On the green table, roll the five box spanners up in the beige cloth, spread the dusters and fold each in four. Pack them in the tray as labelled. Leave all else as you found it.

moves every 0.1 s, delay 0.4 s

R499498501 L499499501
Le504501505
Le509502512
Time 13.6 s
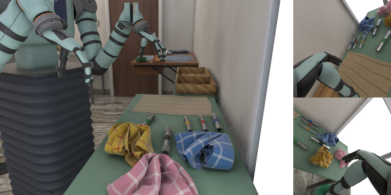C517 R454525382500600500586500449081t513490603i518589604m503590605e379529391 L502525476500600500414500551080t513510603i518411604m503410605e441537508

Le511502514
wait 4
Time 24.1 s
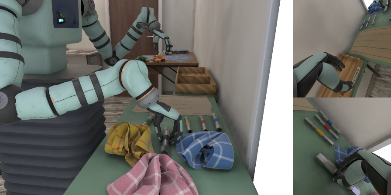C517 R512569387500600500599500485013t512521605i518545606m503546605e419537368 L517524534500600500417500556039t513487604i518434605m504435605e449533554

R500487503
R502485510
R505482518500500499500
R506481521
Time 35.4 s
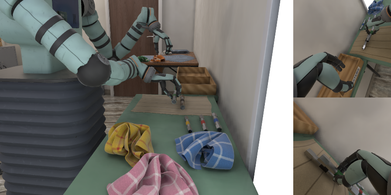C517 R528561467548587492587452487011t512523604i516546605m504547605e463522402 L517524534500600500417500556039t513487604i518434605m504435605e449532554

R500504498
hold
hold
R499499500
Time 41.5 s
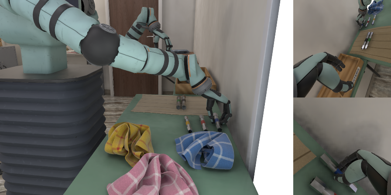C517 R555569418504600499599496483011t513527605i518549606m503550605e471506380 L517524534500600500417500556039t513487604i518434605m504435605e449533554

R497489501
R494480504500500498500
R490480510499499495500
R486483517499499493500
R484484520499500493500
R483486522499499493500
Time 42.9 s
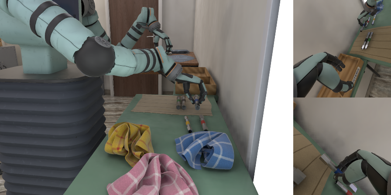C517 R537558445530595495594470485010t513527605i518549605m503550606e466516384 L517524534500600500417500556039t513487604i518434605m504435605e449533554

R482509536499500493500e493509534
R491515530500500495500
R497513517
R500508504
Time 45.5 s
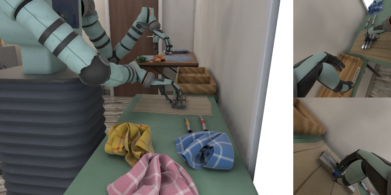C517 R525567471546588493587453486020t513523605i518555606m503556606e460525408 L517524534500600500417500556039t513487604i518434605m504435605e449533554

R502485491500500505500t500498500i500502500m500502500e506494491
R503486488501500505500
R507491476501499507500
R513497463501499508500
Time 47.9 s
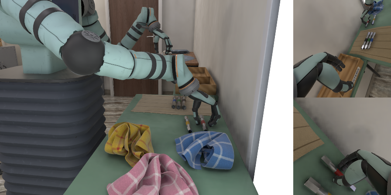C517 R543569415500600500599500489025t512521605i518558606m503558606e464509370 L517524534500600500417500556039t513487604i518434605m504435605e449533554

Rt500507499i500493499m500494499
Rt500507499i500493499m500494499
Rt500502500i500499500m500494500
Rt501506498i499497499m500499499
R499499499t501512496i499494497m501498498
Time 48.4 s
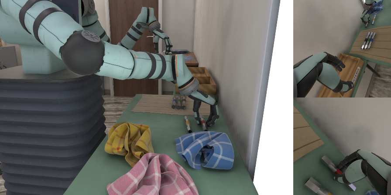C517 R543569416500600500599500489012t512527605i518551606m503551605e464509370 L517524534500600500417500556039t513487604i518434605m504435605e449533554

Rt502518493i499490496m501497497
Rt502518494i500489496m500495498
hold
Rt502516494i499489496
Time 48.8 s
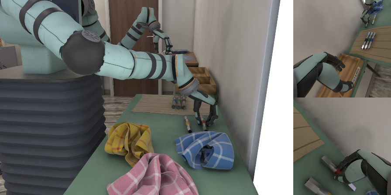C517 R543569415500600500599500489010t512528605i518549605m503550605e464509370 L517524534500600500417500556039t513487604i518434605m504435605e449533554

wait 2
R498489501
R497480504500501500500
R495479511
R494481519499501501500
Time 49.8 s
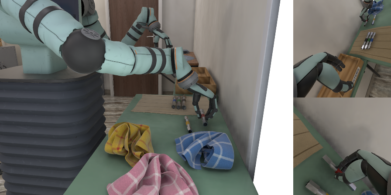C517 R542561420500600500599500487008t512529604i517550605m503550605e466508370 L517524534500600500417500556039t513487604i518434605m504435605e449533554

R492496540e509504529
R492497541e507504531
R492497540e506502532
R491497540500501500500e505502533
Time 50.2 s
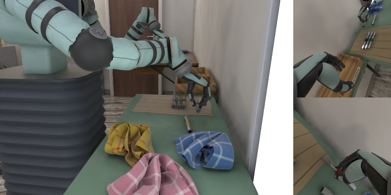C517 R539557434499600500599500486008t512529604i517550605m503550605e469508378 L517524534500600500417500556039t513487604i518434605m504435605e449532554

R491497540e504501534
R492499539e503499534
R495505536e501499533
R497512530t501515494m501494497e499499531
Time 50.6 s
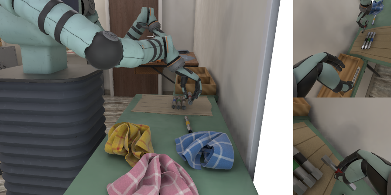C517 R536557450499600499599501485008t512529604i517550605m503550605e472510393 L517524534500600500417500556039t513487604i518434605m504435605e449532554

R498511517501500499500e499500519
R499506504
R499505499
R499504498
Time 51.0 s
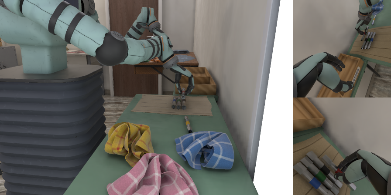C517 R534560469499600499599501484008t512529604i517550605m503550605e473510408 L517524534500600500417500556039t513487604i518434605m504435605e449533554

R499502499
hold
hold
hold
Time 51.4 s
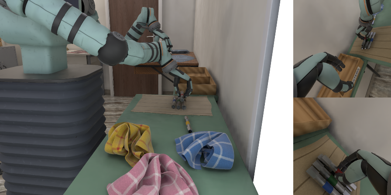C517 R534563470500600500599500484008t512529604i517549605m504550605e472510409 L517524534500600500417500556039t513487604i518434605m504435605e449533554

hold
hold
R498498498
hold
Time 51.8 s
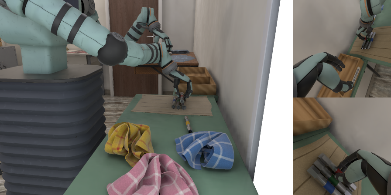C517 R534564470500600500599500485008t512529604i517549605m504550605e472510409 L517524534500600500417500556039t513487604i518434605m504435605e449533554

hold
hold
R498498500
R497499500
hold
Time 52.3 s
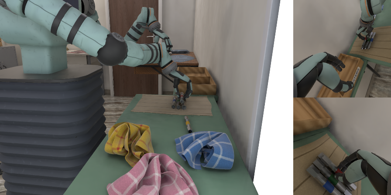C517 R533564470500600500599500485008t512529604i517549605m504550605e472510409 L517524534500600500417500556039t513487604i518434605m504435605e449533554

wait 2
Rt501508498i500494498m500497499
Rt500501500i500499500m500499500
Rt500499500i500501500m500501500
Rt500499500i500502500m500502500
Rt500499500i500502500m500503500
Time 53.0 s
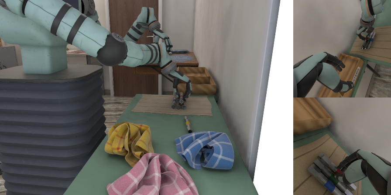C517 R533564470500600500599500485008t512529604i517549605m504550605e472511409 L517524534500600500417500556039t513487604i518434605m504435605e449533554

Rt500498500i500503500m500503500
Rt500496500i500505500m500504500
R499499499t501497500
Rt501498500
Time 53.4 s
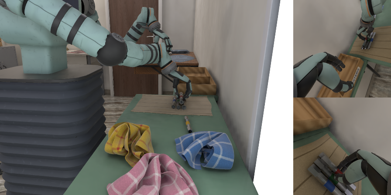C517 R533564470500600500599500485012t512527605i518551605m504552605e472511409 L517524534500600500417500556039t513487604i518434605m504435605e449533554

hold
hold
hold
R498490499
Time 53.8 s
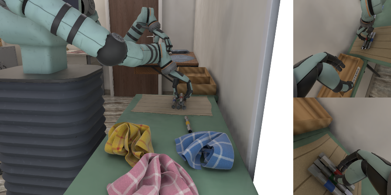C517 R533564470500600500599500485020t512523605i518556605m504556605e472511409 L517524534500600500417500556039t513487604i518434605m504435605e449533554

R498482496t500498500i500501500m500502500
R497480485500499499500
R496482473500498499500i500501500
R496490461500498500500e498501462
R497499453500498501500e495500457
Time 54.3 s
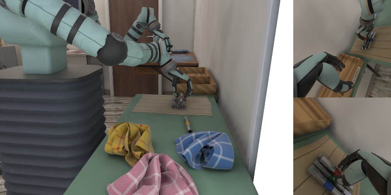C517 R533559469500600500599500485022t513522605i518557605m504557605e472510408 L517524534500600500417500556039t513487604i518434605m504435605e449533554

R498504451500498501500e492500456
R498504451500498500500e490499458
R498504451500498500500e487498459
R498503451500498500500e486495461
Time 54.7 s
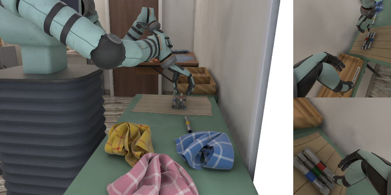C517 R532556454500600500599500488024t512521605i518557605m503558605e471511391 L517524534500600500417500556039t513487604i518434605m504435605e449532554

R498504452499498500500e485493463
R498505453499498500500
R498511461
R497517472
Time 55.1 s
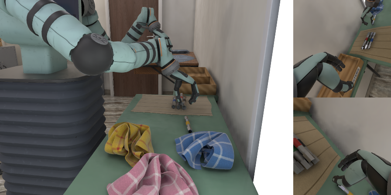C517 R531559430501600500600499491024t512521605i518557605m503558605e465510372 L517524534500600500417500556039t513487604i518434605m504435605e449533554

R498515486
R499511496
R499509500
R499507501
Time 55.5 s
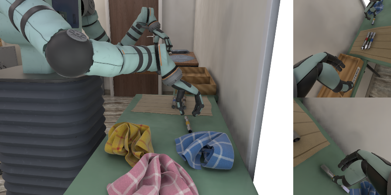C517 R531564416501600500600499493024t512521605i518557605m503558605e458509361 L517524534500600500417500556039t513487604i518434605m504435605e449532554

R499504500
hold
hold
hold
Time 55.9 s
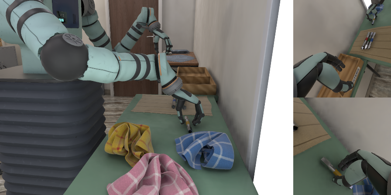C517 R531569415501600500600499493024t512521605i518557605m503558605e457511362 L517524534500600500417500556039t513487604i518434605m504435605e449532554

hold
R499499500
hold
R499499500
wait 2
Rt500506500i500494500m500495500
hold
Ri500494500m500495500
Rt500506500i500494500m500495500
Rt500505500i500494500m500495500
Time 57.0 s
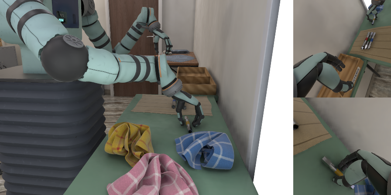C517 R530569415500600500600500493022t512522605i518556606m504557605e457511362 L517524534500600500417500556039t513487604i518434605m504435605e449532554

Rt500506500i500494500m500495500
Rt500501499i500499499m500494499
Rt501507498i500495498m500499499
Rt501513496i499492497m500498498
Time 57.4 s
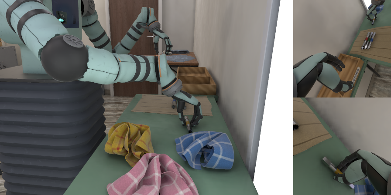C517 R530569415500600500600500493010t512527605i518549606m504550606e457511362 L517524534500600500417500556039t513487604i518434605m504435605e449532554

Rt502520494i499488496m500496498
Rt502520493m500495498
Ri499487495
hold
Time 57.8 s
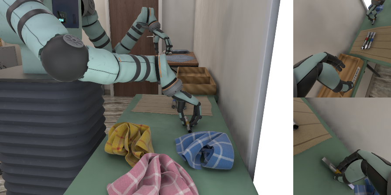C517 R530569415500600500600500493008t512528605i518548606m503549605e457511362 L517524534500600500417500556039t513487604i518434605m504435605e449532554

Rm501494497
hold
R499497500
R499493500501499501500
R499487502501499500500
R499482506500500497500
R497481512500501495500
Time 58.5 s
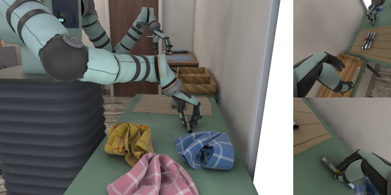C517 R530569415500600500600500493007t512529605i517547606m504549605e457511362 L517524534500600500417500556039t513487604i518434605m504435605e449532554

R495483516500501493500
R494485518499502492500
R494486519499502492500e503506509
R495488525499502492500e505508515
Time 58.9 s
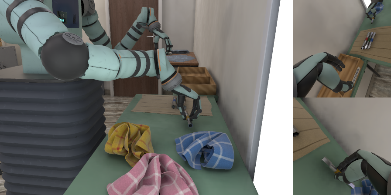C517 R530563418504600500600496493007t512529605i517547606m504549605e458510361 L517524534500600500417500556039t513487604i518434605m504435605e449532554

R496493534499502493500e506513526
R497496541499502493500e507515534
R497497542499502492500e506514536
R496497543499501491500e505512537
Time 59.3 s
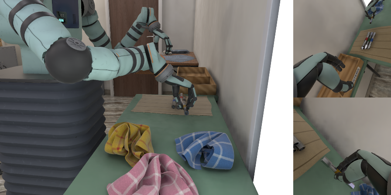C517 R529557429517598498598483490007t512529605i517547606m504549605e459514366 L517524534500600500417500556039t513487604i518434605m504435605e449533554

R496497543499501492500e505509538
R497497542499502492500e504507540
R497497541499502492500e502505540
R497502539500501493500e502502538
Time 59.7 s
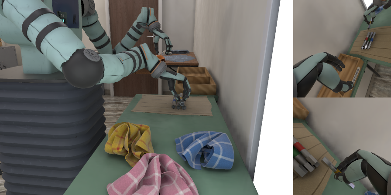C517 R528556446528596496595472488007t512529605i517547606m504549605e461520382 L517524534500600500417500556039t513487604i518434605m504435605e449532554

R499511534500500495500
R500513523
R500510509
R500506500
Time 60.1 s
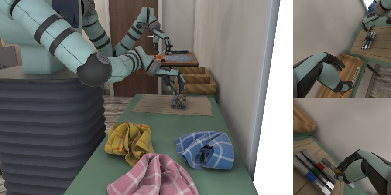C517 R528557466539592494591461486007t512529605i517547606m504549605e463522400 L517524534500600500417500556039t513487604i518434605m504435605e449532554

R500505498
R500504498
hold
hold
